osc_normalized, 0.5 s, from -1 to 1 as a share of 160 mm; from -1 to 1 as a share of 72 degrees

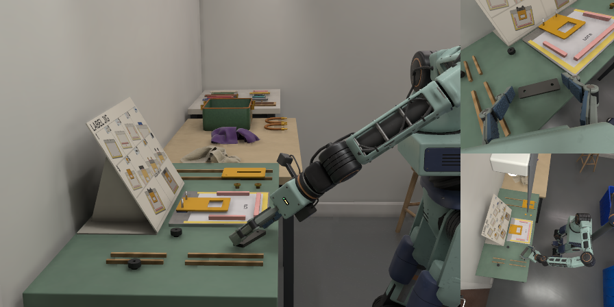R 488 271 23, 66 -37 -65, -49 -87 0, 114. Base. Camera 424 1607 514, 8 -97 -23, -100 -7 -2

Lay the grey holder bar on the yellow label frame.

[0.002, -0.004, -0.014, 0.000, 0.000, 0.000, -0.08, 0.000, 0.000, 0.000]
